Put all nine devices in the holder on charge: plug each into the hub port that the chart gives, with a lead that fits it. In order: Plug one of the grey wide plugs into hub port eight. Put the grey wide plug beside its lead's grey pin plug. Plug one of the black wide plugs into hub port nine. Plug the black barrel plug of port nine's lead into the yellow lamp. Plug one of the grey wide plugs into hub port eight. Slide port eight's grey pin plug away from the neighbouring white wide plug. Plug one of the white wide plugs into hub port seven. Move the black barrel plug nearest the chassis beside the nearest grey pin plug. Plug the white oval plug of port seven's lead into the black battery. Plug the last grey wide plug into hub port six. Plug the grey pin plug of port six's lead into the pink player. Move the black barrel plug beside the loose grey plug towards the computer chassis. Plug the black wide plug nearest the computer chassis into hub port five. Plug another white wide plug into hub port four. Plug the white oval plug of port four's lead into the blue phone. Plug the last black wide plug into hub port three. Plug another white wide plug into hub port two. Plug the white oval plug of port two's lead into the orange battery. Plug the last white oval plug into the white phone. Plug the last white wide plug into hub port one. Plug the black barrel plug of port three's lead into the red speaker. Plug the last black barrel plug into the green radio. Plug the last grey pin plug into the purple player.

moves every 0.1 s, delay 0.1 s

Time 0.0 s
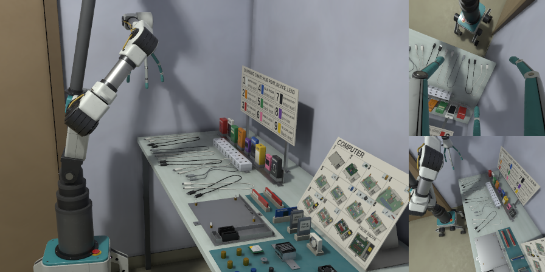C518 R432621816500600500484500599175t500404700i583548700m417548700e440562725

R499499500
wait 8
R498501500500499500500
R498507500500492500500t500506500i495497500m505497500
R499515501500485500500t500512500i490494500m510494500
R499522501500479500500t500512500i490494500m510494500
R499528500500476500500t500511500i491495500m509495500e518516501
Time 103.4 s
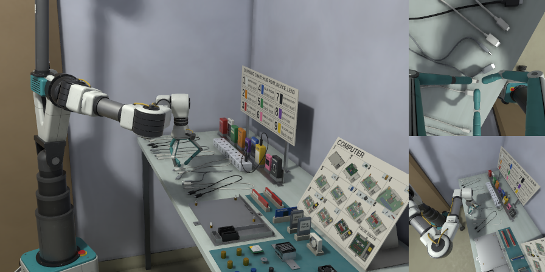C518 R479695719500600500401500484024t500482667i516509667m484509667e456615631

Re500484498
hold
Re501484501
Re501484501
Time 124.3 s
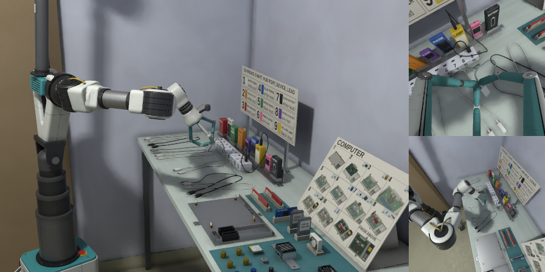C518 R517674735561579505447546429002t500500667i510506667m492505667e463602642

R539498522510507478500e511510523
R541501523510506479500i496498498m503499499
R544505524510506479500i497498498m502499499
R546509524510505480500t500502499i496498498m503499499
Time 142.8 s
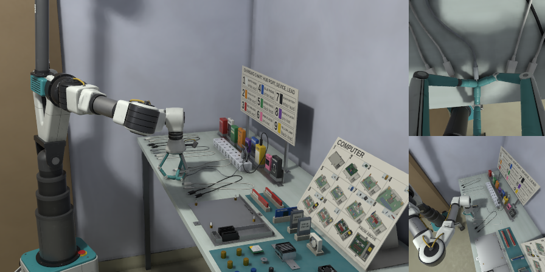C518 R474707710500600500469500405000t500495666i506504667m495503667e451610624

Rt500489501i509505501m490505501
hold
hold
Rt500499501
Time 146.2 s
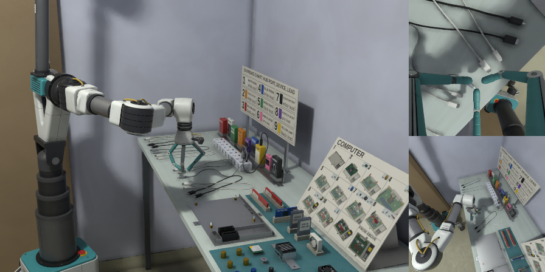C518 R484696704500600500410500457023t500482668i515509667m484508667e447609620

R516508487
R519511484
R519516485
R515519488
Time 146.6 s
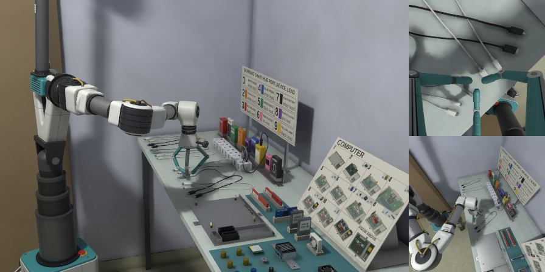C518 R489699700500600500410500457023t500482668i515509667m484508667e447609620

R509519492e503499501
R504517496
R501512499
R499509500
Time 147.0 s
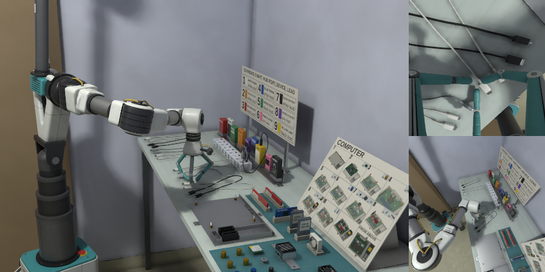C518 R492705697500600500410500457023t500482668i515509667m484508667e447609620

R499505500
R499502500
hold
hold
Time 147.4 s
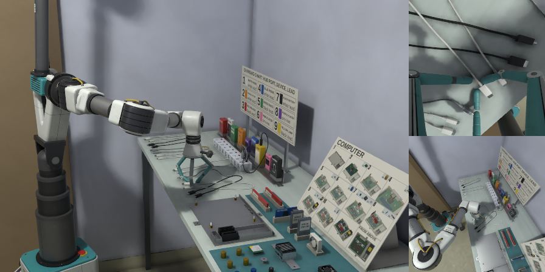C518 R492707697500600500410500457023t500483668i515509667m484508667e447609620

hold
Rt500503500i498499500m503499500
Rt500505500i496498500m504498500
Rt500505500m504498500
Rt500505500i496497500m504498500
Rt500505500i496497500m504498500
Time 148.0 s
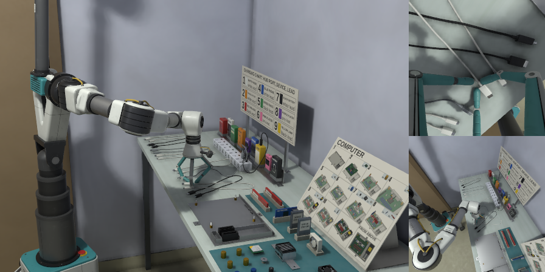C518 R492707697500600500410500457015t500487667i512507667m488507667e447609620

Rt500505500i499500500m500501500
Rt500505501i500501500m499501500
Rt500505500
Rt500505500
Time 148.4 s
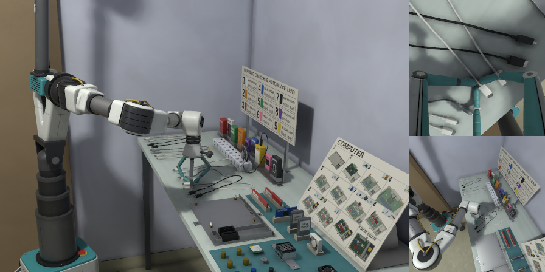C518 R492707697500600500410500457010t500493667i512506668m488507668e447609620

R499500500t500505500
Rt500505500
Rt500501499i497498498m503499498
Rt500503498i493496497m506497497
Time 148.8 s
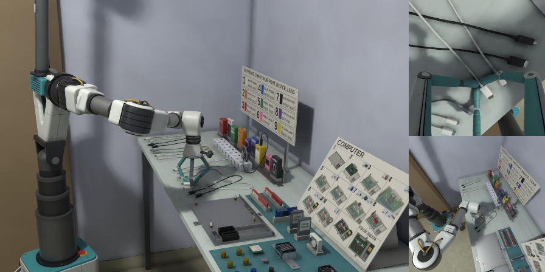C518 R492707697500600500410500457007t500499668i512508668m488507668e447609620

R498499500t500503497i492495496m507496497
hold
R498499501t500502499i495497498m502499500
Ri497497498m501500500
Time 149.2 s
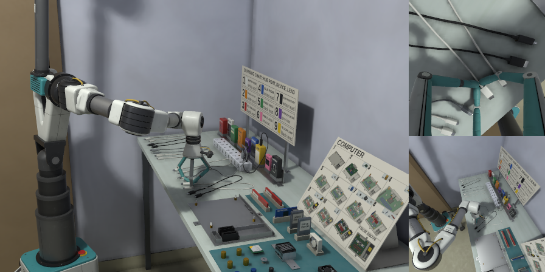C518 R492707697500600500410500457002t500499667i510507667m492504666e447609620

Ri497497499
R499500500
hold
hold
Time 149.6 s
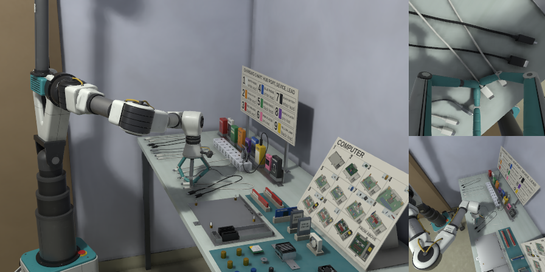C518 R492707697500600500410500457003t500499667i511507668m492505666e447609620

hold
R499495500t500503499i495496498m502499499
R499491500t500503498i494496497m503498498
R499485500m503499499
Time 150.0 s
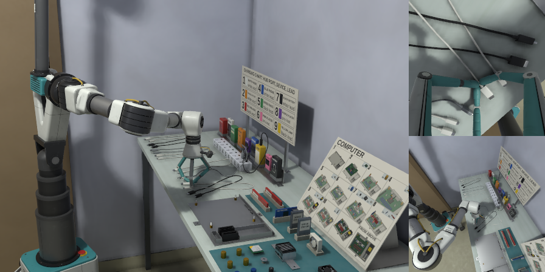C518 R492707697500600500410500457003t500499667i511506668m492505666e447609620

R499480501t500502499i496497498m501499500
R499476501
R498475500
R498481500
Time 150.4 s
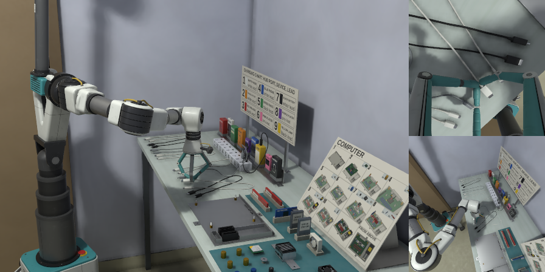C518 R492702697500600500410500457003t500499667i510506668m491504667e446609619

hold
hold
hold
R499498500
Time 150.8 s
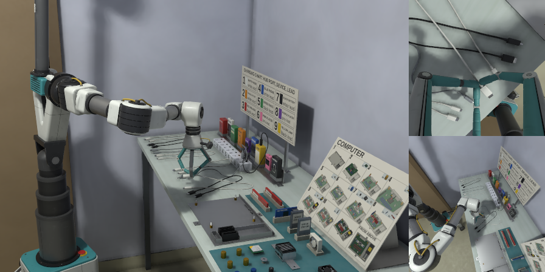C518 R492698697500600500410500457003t500499667i510506668m491504667e446608619

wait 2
R504486505500500498500
R509474510500499495500
R517464521502499489500
R522463529503498484500
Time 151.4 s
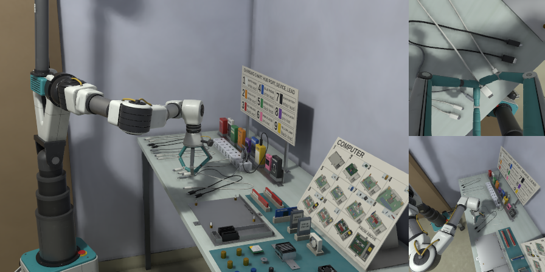C518 R494694698502600500410502457003t500499667i510506668m491504667e446608619

R525465535504498479500
R525470537504498477500
R525475538504498476500
R524480538504498476500
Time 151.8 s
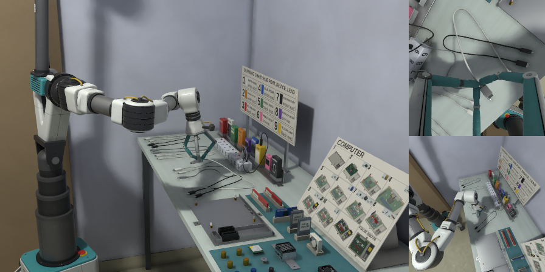C518 R503683708522598504413521455003t500499667i510506668m491504667e449607622

R523484537503497476500
R522486536503498476500e512502514
R522488536504498476500e513503517
R522489536504498476500e514502519
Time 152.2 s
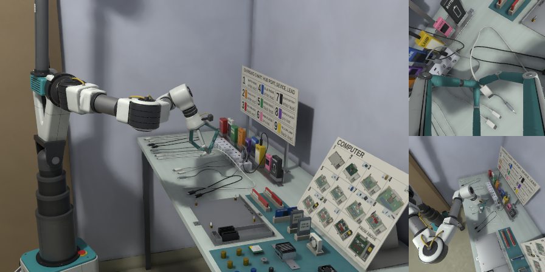C518 R513677720546588507423544454003t500499667i510506668m491504667e454608627

R522491537504498476500e515506521
R523492537503498475500
R523494537503498475500
R525496537503498475500
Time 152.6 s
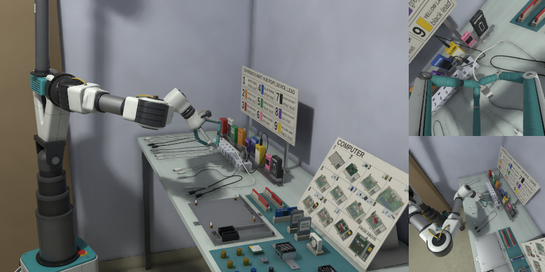C518 R523674732568573511438564455003t500499667i510506668m491504667e459609635

R526498538503498476500
R527501539503498476500m502499499
R530504541503498476500m502500499
R532509542503498476500m502499499
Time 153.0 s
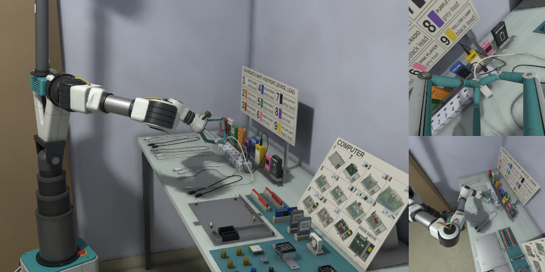C518 R533672744584552514459580456003t500499667i510506668m491504667e465614646

R534514539503499479500m502500499e513523545
R533519535502499483500m502499499e510521543
R527519525502499489500e507515534
R519517516e504511523
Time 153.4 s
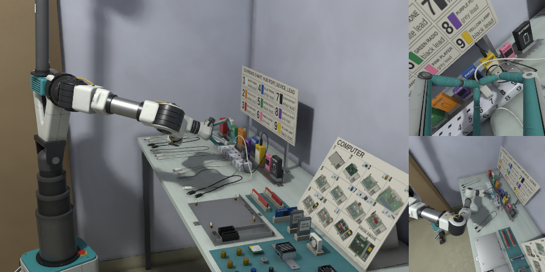C518 R545674757594530516479588458003t500499667i510506668m492505667e470621661

R511511508e501508511
hold
hold
hold
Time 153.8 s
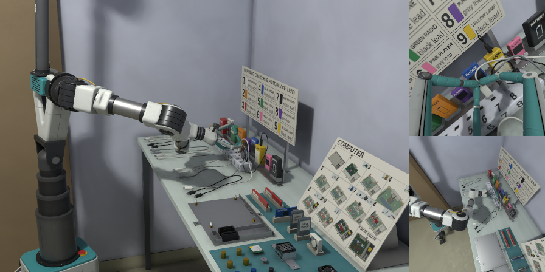C518 R551679761595525517484589458003t500499667i510506668m492504667e471624667

hold
hold
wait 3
R497498498503499498500
R496498496507499496500
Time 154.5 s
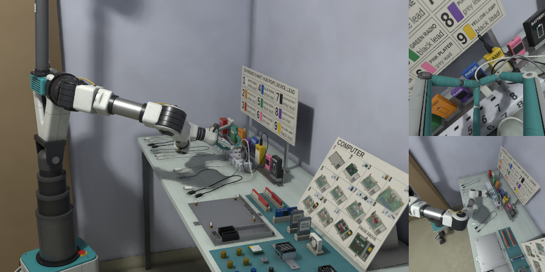C518 R551679761595525517484590459003t500499667i510506668m492504667e471624667

R495499495510498494500
R495499494511497494500
R495499495509497495500
R495499495506498496500
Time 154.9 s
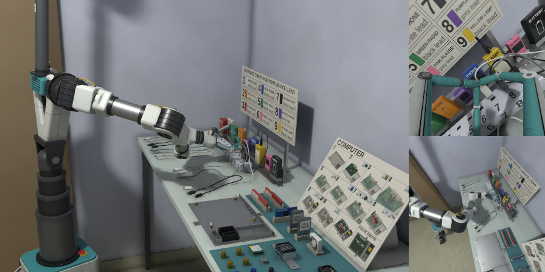C518 R550679760596518522490594468003t500499667i510506668m492504667e470626664

R497501498
R500502501
R502503503
R502503503
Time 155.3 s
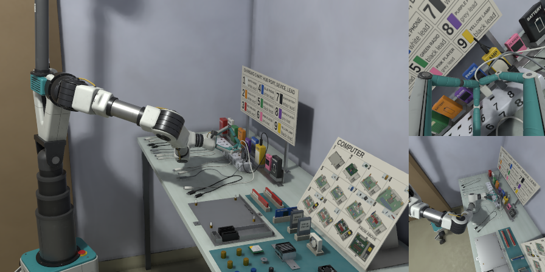C518 R549679760596515524493596471003t500499667i510506668m492504667e469628663

R502504503
R502504504
R502503504
R502502503
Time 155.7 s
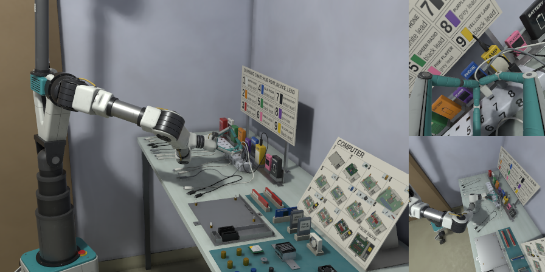C518 R551681760596514524493596471003t500499667i510506668m492504667e469629664

R501502502
R500502501
R499503500
hold
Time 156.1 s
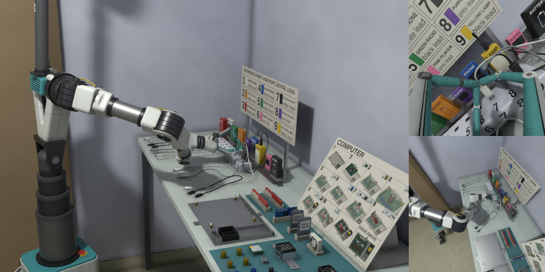C518 R551682761596514524493596471003t500499668i511506668m492504667e469629665

Rt500504498i495498498
R499502500i494497497m503499498
Rt500505497
R499502500500500500500
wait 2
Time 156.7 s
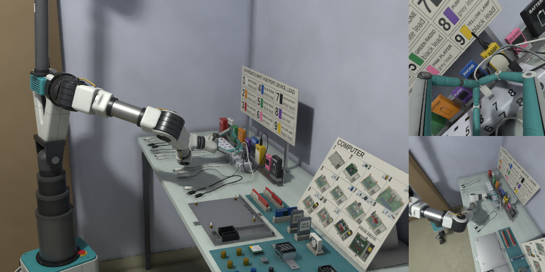C518 R551683761596515524492596472002t500498667i511505668m492503666e469630665

R498501500499500502500
R497501500497501506500
R496502501495501510500
R495502502493502512500
R494502502492502513500
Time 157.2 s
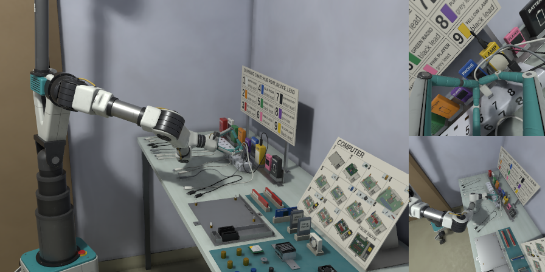C518 R551683761595520523487594469002t500499667i511505668m492503666e470628665

R494503502492502514500e504485502
R494503501492501515500t500505497i492498496m504499498
R495503501493501515500
R495504500494501512500
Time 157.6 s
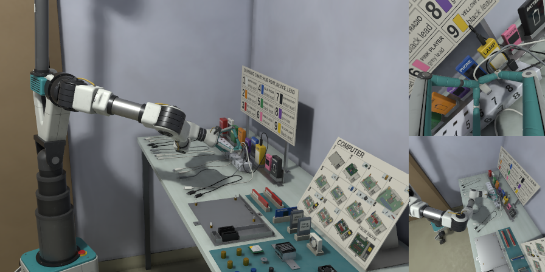C518 R550685761591536518473588462002t500499667i512503668m492504666e471624665

R496507500496501508500
R497509499
R497510499
R498511498
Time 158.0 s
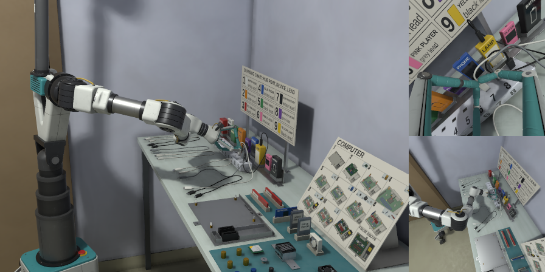C518 R549686761587546516463583458002t500499667i513502668m492503666e471621666

R498512498
R498514498
R498515498
R498514498
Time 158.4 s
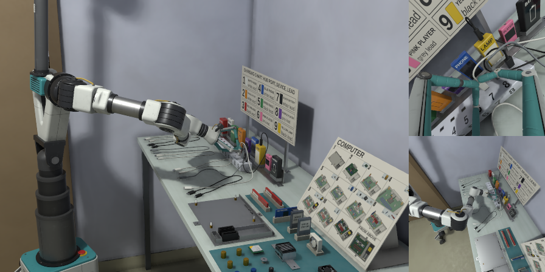C518 R549687761587547516463583458003t500499667i513501668m492502665e471621666

hold
hold
R499505499i491500496
R499500500t500500499i494501497m501503500
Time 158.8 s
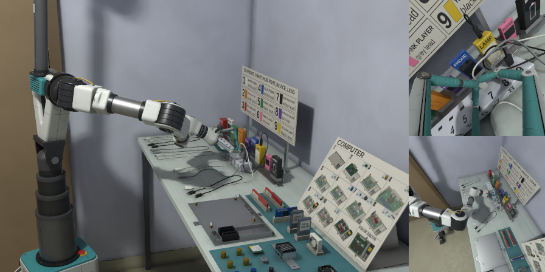C518 R548688761587547516463583458003t500498667i514500668m492501665e471622667

R499499500500500499500t500491501i499504499m496506502
Rt500485501i503506500m493507503
R498499500t500484502i503507500m493508503
Rt500491500i503507500m492509503
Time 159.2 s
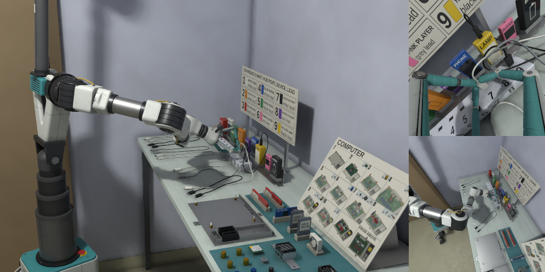C518 R549688761587547515463583458010t500490667i514503667m490502665e471622666

R496499500t500498500i500504500m492509503
R495499500m492509503
R494499500m493510503
R492499500m494509503
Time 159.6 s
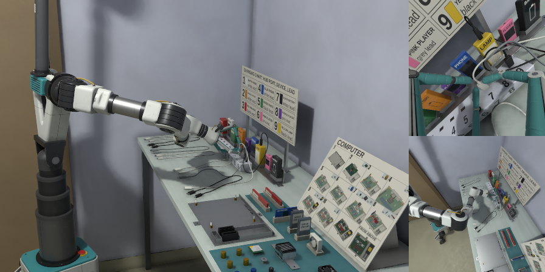C518 R548687761587547516463583459022t500482668i516510667m486506666e471622666

R490498499i500499500m494509503
R488497499
R487495498
R485494498m497506502
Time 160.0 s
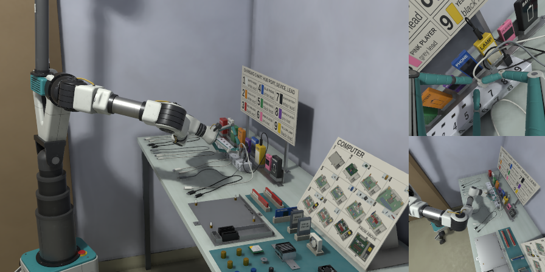C518 R546686761587547516463583459025t500482668i516509667m483510668e471621665

R484491497m502499500
R483488497m504495498
R485481495m504494498
R487474491
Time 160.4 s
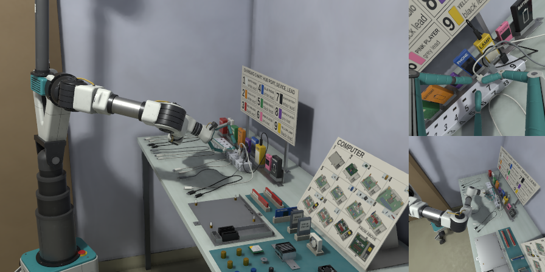C518 R541684760587546516463583458026t500482668i516509667m482513669e471621663

R487468477499500503500e494480473
R485467463498500507500e488477458
R484473452495498513500
R485482448491497517500
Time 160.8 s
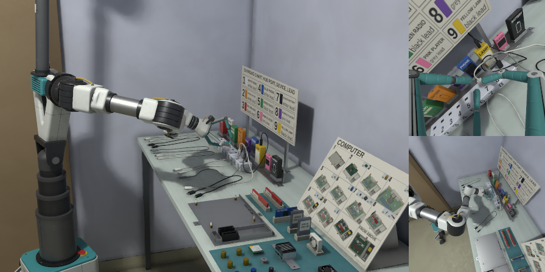C518 R537676754586549515461582457024t500482668i516509667m484509668e469616656

R487490449488494519500
R488496452487493520500
R489499455487491520500
R489501458487491520500
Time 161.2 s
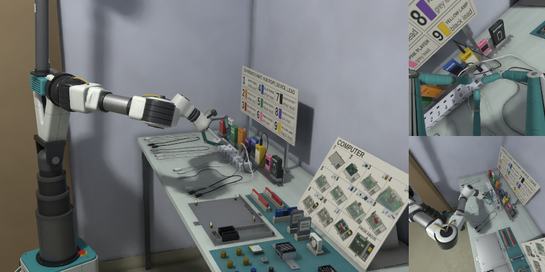C518 R533673737574566513449568447024t500482668i516509667m484509668e462609640

R490503460488490521500
R490505461488489521500
R491506461489489520500
R490507462489488520500
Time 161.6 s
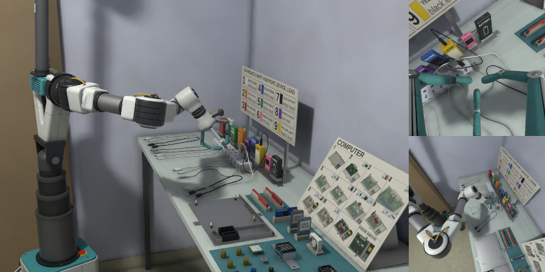C518 R528675723556583510443547433024t500482668i516509667m484509668e456607631

R491508462490487520500
R491509462491487520500
R490511461492486520500
R490511462493487519500
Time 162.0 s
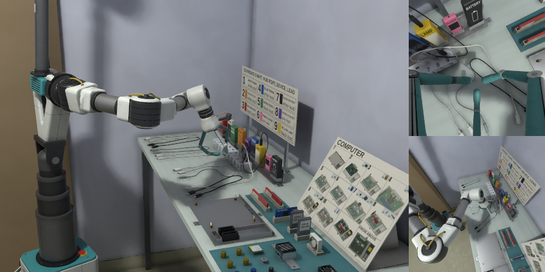C518 R524679710535594506445526421024t500482668i516509667m484509668e453606626

R492509471495490515500
hold
hold
R498499499499499501500
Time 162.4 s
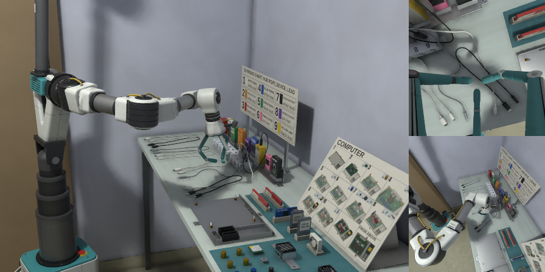C518 R521683700517599504452512413024t500482668i516509667m484509668e452605625

hold
hold
hold
R492499493500505501500
R487500485501511503500
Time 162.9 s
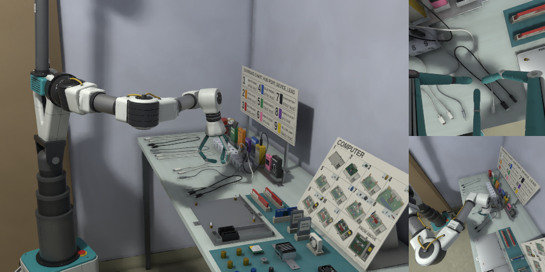C518 R521683700516599503452510413024t500482668i516509667m484509668e452605625

R482502479501517505500
R481504478501521506500
R482506479501523506500
R482508480501523506500
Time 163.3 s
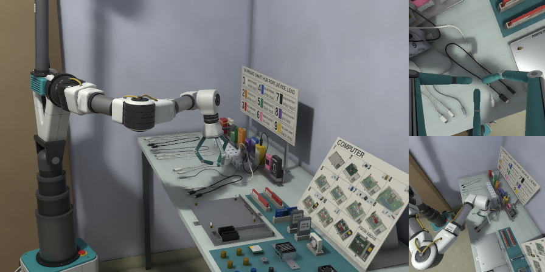C518 R516684694512599502439509421024t500482668i516509667m484509668e449606621

R483510481500523506500
R484512482500523506500
R484515482499523506500
R484517482499523505500
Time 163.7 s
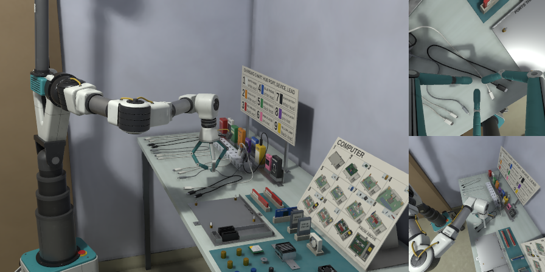C518 R510688688506600501420505440024t500482668i516509667m484509668e445607618

R485517483499520504500
R487515485500517502500
R491510490
hold
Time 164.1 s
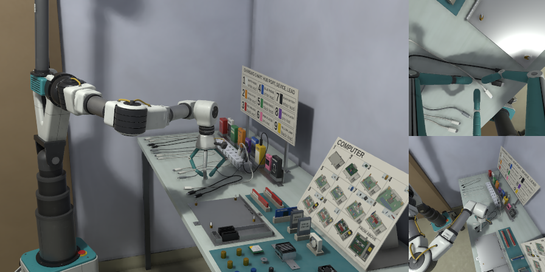C518 R505694682500600499408500460024t500482668i516509667m484509668e442608616

R497501499500502500500
hold
hold
hold
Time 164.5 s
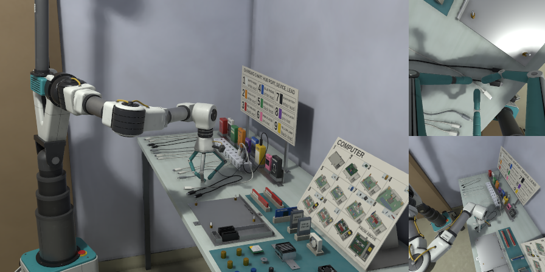C518 R504695681500600500406500465024t500482668i516509667m484509668e441608615

hold
R497501494500501500500
R496503486500503500500
R495508478500506500500
R494512474500508500500
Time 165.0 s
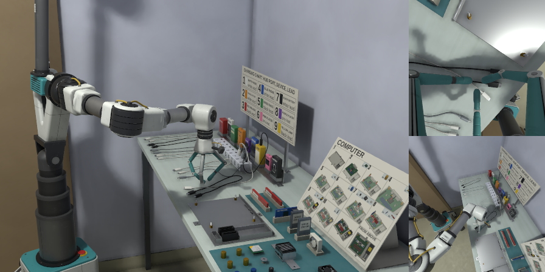C518 R504696678500600499406500467024t500482668i516509667m484509668e440609614

R495517476500507500500
R496520481
R497520488
R498517493
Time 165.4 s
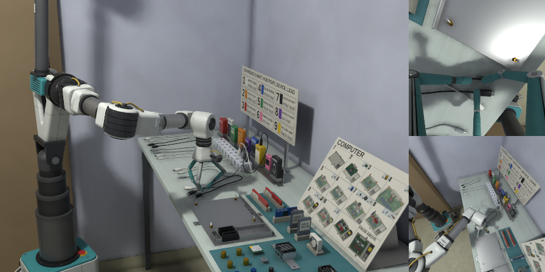C518 R503702671500600500404500473024t500482668i516509667m484509668e436609610

R498512498
R498508499
R498505500
hold
